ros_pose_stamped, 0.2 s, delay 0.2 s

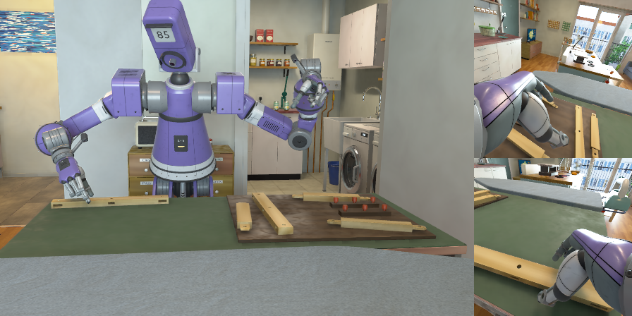R 420 -267 890, -6 47 -88, 99 13 0, 43, tips 15 5 124, 15 83 125, 6 43 75, -10 40 66. L 366 409 1175, 43 -55 -71, -83 -56 -7, 46, tips 15 -4 125, 15 -86 125, 6 -44 74, -9 -40 66. Base. Camera 1775 82 1243, -98 8 -17, 8 100 1
right_pose: {position: {x: 0.4196, y: -0.2669, z: 0.8901}, orientation: {x: -0.641, y: -0.728, z: -0.162, w: 0.182}}
right_gripper: {position: 0.0433}
right_thumb: {thumb_x: 0.0153, thumb_y: 0.0048, thumb_z: 0.1242}
right_index: {index_x: 0.0153, index_y: 0.0827, index_z: 0.1252}
right_middle: {middle_x: 0.0060, middle_y: 0.0433, middle_z: 0.0746}
right_ring: {ring_x: -0.0099, ring_y: 0.0401, ring_z: 0.0661}
left_pose: {position: {x: 0.3661, y: 0.4095, z: 1.1746}, orientation: {x: 0.811, y: -0.446, z: 0.348, w: 0.149}}
left_gripper: {position: 0.0459}
left_thumb: {thumb_x: 0.0149, thumb_y: -0.0040, thumb_z: 0.1247}
left_index: {index_x: 0.0151, index_y: -0.0859, index_z: 0.1252}
left_middle: {middle_x: 0.0061, middle_y: -0.0438, middle_z: 0.0737}
left_ring: {ring_x: -0.0093, ring_y: -0.0399, ring_z: 0.0659}
base: {forward: 0.0000, left: 0.0000, turn_left: 0.000}

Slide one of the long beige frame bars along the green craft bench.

right_pose: {position: {x: 0.4197, y: -0.2668, z: 0.8747}, orientation: {x: -0.641, y: -0.728, z: -0.162, w: 0.182}}
right_gripper: {position: 0.0313}
right_thumb: {thumb_x: 0.0153, thumb_y: 0.0130, thumb_z: 0.1243}
right_index: {index_x: 0.0153, index_y: 0.0739, index_z: 0.1252}
right_middle: {middle_x: 0.0063, middle_y: 0.0440, middle_z: 0.0751}
right_ring: {ring_x: -0.0099, ring_y: 0.0401, ring_z: 0.0660}
left_pose: {position: {x: 0.3794, y: 0.4322, z: 1.1100}, orientation: {x: 0.812, y: -0.526, z: 0.245, w: 0.064}}
left_gripper: {position: 0.0449}
left_thumb: {thumb_x: 0.0150, thumb_y: -0.0055, thumb_z: 0.1247}
left_index: {index_x: 0.0150, index_y: -0.0878, index_z: 0.1255}
left_middle: {middle_x: 0.0061, middle_y: -0.0438, middle_z: 0.0747}
left_ring: {ring_x: -0.0103, ring_y: -0.0399, ring_z: 0.0659}
base: {forward: 0.0000, left: -0.0001, turn_left: 0.000}
